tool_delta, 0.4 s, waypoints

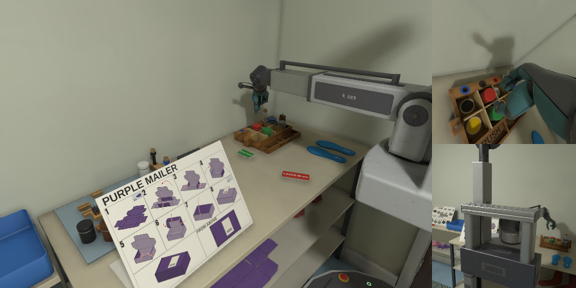R 196 503 1343, 1 100 0, 22 0 98, 35, tips 15 22 122, 24 73 123, 6 72 122, -9 31 78, -18 32 70. Base. Camera 675, -1 46 89, 100 2 0

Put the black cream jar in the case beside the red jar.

R538341513500499532501t500500500i500500500r500500499l500500501 B500500500
